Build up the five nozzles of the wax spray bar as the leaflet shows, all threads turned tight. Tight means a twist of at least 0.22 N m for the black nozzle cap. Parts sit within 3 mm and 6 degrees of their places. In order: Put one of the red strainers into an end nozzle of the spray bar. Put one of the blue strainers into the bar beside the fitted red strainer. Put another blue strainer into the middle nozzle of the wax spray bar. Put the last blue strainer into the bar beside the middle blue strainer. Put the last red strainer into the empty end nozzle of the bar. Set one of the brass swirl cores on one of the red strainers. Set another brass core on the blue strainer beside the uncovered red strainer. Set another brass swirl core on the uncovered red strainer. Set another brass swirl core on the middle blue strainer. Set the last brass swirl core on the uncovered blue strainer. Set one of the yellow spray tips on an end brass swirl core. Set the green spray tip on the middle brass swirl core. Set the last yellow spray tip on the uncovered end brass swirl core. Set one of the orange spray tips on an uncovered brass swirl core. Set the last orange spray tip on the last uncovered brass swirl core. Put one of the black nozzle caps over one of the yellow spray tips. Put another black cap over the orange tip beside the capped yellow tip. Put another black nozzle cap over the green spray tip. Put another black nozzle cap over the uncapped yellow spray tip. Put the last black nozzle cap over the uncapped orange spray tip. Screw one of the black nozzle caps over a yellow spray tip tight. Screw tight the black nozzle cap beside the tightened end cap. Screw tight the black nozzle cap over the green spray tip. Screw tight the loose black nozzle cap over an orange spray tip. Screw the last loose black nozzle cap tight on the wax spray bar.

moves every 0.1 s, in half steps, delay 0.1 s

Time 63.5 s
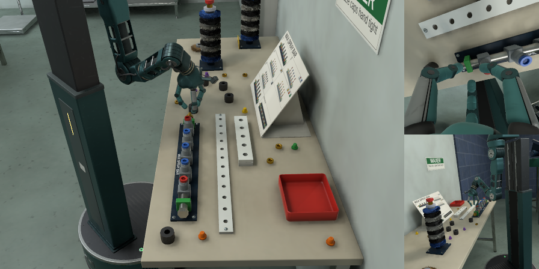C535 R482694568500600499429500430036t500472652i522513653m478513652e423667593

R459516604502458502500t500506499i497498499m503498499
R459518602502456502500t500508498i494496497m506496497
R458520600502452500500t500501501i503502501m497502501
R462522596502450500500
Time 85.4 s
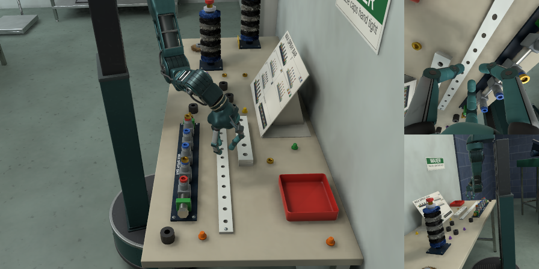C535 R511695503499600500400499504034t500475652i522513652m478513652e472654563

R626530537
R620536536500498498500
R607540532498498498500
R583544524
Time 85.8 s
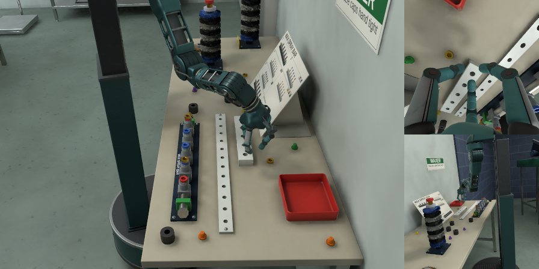C535 R537702510499600500400499502034t500475652i522513652m478513652e483651565

R556544517500498498500
R528538507
R509528503
R500514498
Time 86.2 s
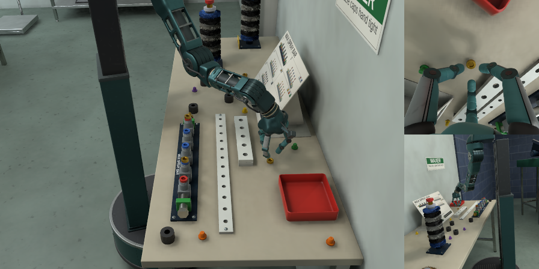C535 R550710514500600500400500501034t500475652i522513652m478513652e490648565

hold
R500500500
hold
R500502500
R500510500
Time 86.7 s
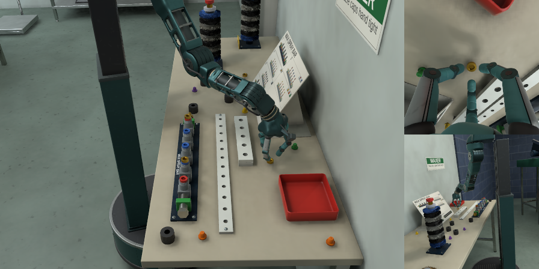C535 R550712514500600500400500501034t500475652i522513652m478513652e490648565

R498520500
R498528500
R500532500
R500526500
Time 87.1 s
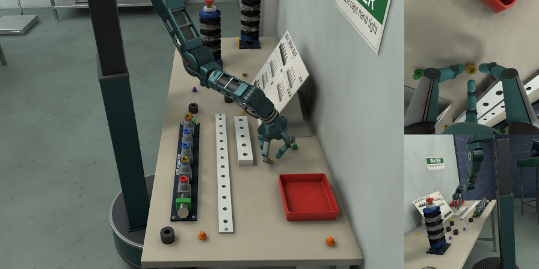C535 R550716514500600500400500501034t500475652i522513652m478513652e491647564

R500516500
R500506500
hold
hold
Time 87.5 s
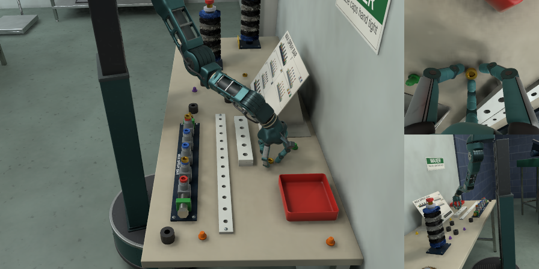C535 R550720514500600500400500501034t500475652i522513652m478513652e491647564

Rt500502500i498499500m502499500
Rt500504500i496498500m504497500
Rt500504500i496498500
Rt500504500i496497500m505497500
Rt500504500i496497500m505497500
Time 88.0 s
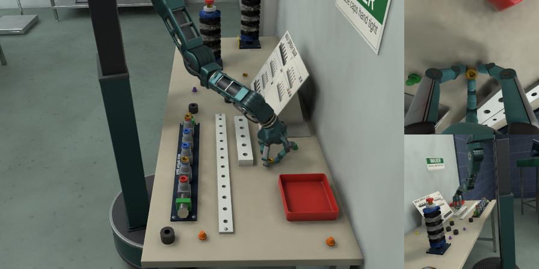C535 R550720514500600500400500501027t500478652i519511653m481511653e491647564

Rt500504500i496497500m505497500
Rt500501500i499500500m501499500
Rt500504498i494497497m506496497
Rt500508496i489494494m511493493
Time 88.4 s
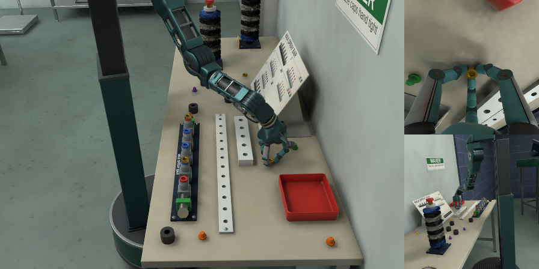C535 R550720514500600500400500501022t500481653i517510653m484509654e491647564

Rt500511495i486492492m515492492
R500498500
R500486500m513493493
R493470497t500506497i492495496m509495495
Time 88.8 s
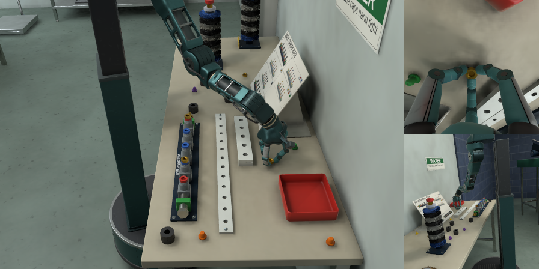C535 R550720514500600500400500501019t500482652i515509652m485509652e491647564

R473452484
R448440470
R423436454t500507497i491495496
R405444445t500509497i490494495m511494495
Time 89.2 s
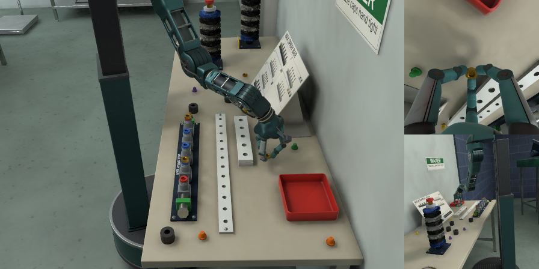C535 R545711511501600499400501501019t500481652i516509652m485509652e487649564

R397452441t500510496i488493494m512493494
R394456439i487492493m513492493
R394458439
R394458439t500508496i490494495m511493494
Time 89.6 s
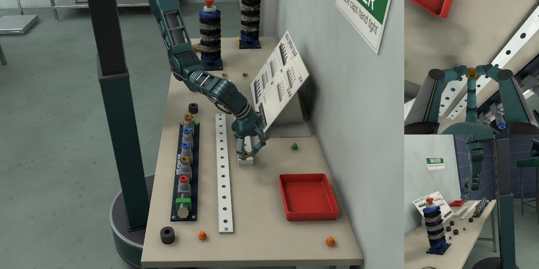C535 R524700499501600499400501501019t500482652i515509652m485509652e478649559

R394460439t500506497i492495496m509494496
R394458439i492495496
R394460439
R396462439i492495496m509494495
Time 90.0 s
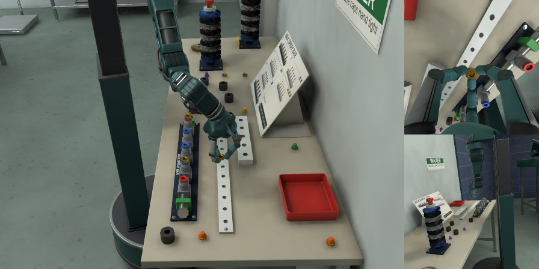C535 R503692487501600500400501501019t500482652i515509652m485509652e469645551

R403470443
R412480450
R430498461
R453514474
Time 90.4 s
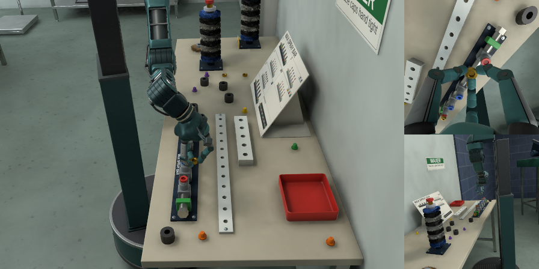C535 R482686475501600500400501501019t500481652i516509652m485509652e460637541

R476522488
R491520493
R500514500
hold
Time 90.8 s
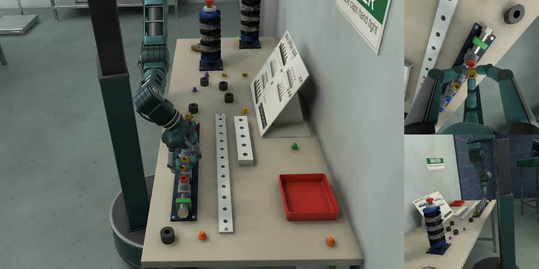C535 R476689472501600500400501501019t500481652i516509652m485509652e457633538

hold
hold
hold
R500502500
R502506500
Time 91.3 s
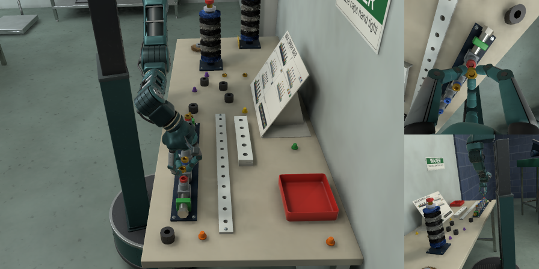C535 R476690472500600500400500501019t500481652i516509652m485509652e457633538

R502510500
R502510500
R500512500
R500512500
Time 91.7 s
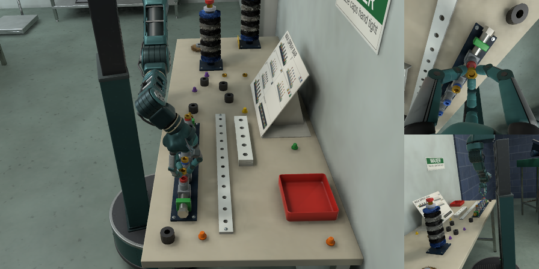C535 R476692472500600500400500501019t500481652i516509652m485509652e457633538

R500512500
R500510500
R500510500
R500510500
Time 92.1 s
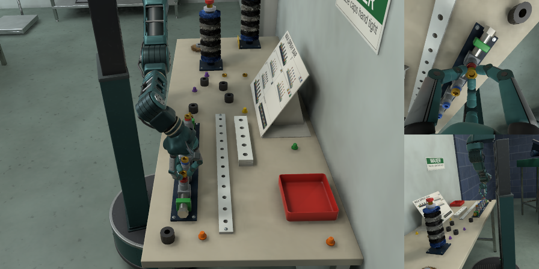C535 R476695472500600500400500501019t500481652i516509652m485509652e457633538

R500512500
R500512500
R500512500
R500508500
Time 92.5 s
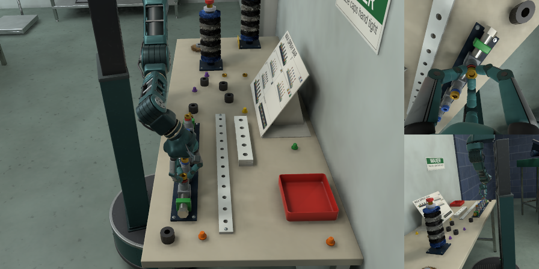C535 R476697472500600500400500501019t500481652i516509652m485509652e457632538

hold
hold
Ri493494496m508494495
R500500500500504500500t500503499i496497498m504497498
R500500500500508500500t500499500i500500501m500500501
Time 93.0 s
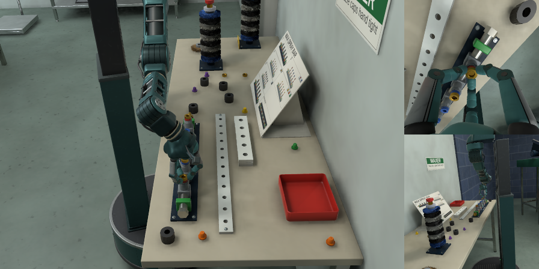C535 R476698471500600500400500501019t500481652i516509652m485509652e457632537

Ri501500500m499500500
Rt500498500i501501500m499501500
Rt500498500i502501499m498501499
R500498502t500497500i503502500m497502500
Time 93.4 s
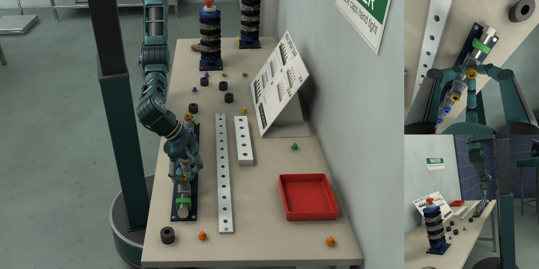C535 R476698471500600500400500505023t500479652i517510653m483510653e457633538

R500486502t500497500i504502500m495503500
R501468504t500497500
R503446516500502500500i502501500
R506434537500506500500
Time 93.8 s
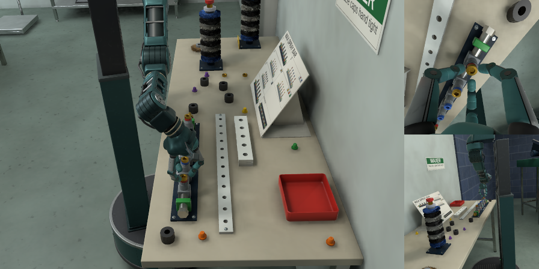C535 R476693472500600499400500505032t500476652i521512652m479512653e457634539

R514444571500508500500
R519464598500508500500
R524486618502506500500
R526500627502506502500
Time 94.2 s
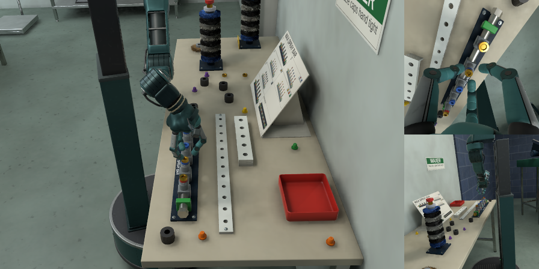C535 R479683487500600498400501510033t500475652i521512652m478513653e458646550

R529508633
R529512637502502500500
R527512635
R527514637502498500500
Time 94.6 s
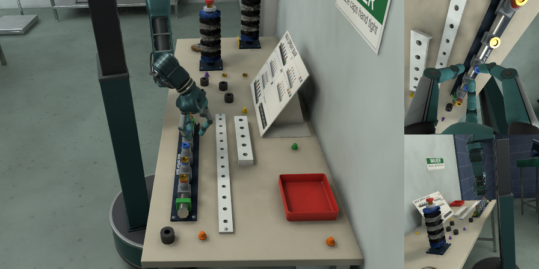C535 R485685514500600499401500512033t500475652i521512652m478513653e460659571

R527512635502494500500
R527514635502490500500
R527512633502486500500
R529512633502482500500
